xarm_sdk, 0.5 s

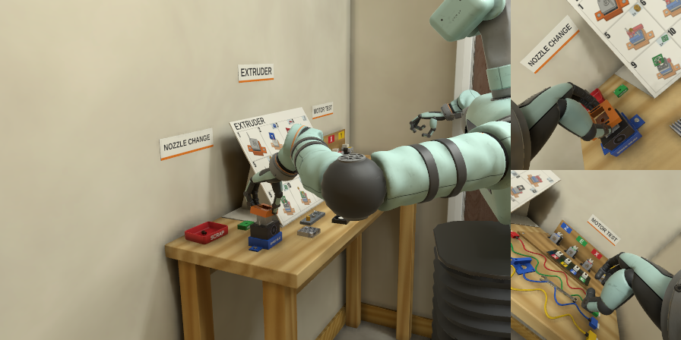R 217 -744 132, 43 5 -90, 89 -21 41, 12, tips 15 22 91, 15 56 92, 5 37 62. L 579 75 88, 10 -17 -98, -95 28 -15, 35, tips 12 -15 105, 16 -62 105, 3 -62 105. Base. Camera 295 1050 404, 29 -93 -22, -96 -29 -4
right.set_servo_cartesian([217.4, -744.4, 131.6, 155.3, -7.8, 80.5])
right.set_gripper_position(123)
right.move_thumb(14.7, 22.1, 90.6)
right.move_index(14.6, 56.0, 91.7)
right.move_middle(5.4, 36.7, 62.2)
left.set_servo_cartesian([578.8, 75.2, 88.3, -171.6, -7.6, -107.8])
left.set_gripper_position(369)
left.move_thumb(12.2, -14.7, 104.5)
left.move_index(16.2, -62.2, 105.2)
left.move_middle(3.3, -62.4, 105.0)
base.move(0.0, 0.0, 0.0)

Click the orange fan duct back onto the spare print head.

right.set_servo_cartesian([217.6, -744.5, 131.5, 155.3, -7.9, 80.5])
right.set_gripper_position(122)
right.move_thumb(14.9, 21.5, 90.9)
right.move_index(14.6, 55.9, 91.8)
right.move_middle(5.4, 36.0, 62.8)
left.set_servo_cartesian([581.2, 76.6, 81.0, -178.5, -15.0, -106.5])
left.set_gripper_position(216)
left.move_thumb(18.0, -61.9, 80.5)
left.move_index(17.1, -29.3, 91.3)
left.move_middle(4.1, -43.6, 98.0)
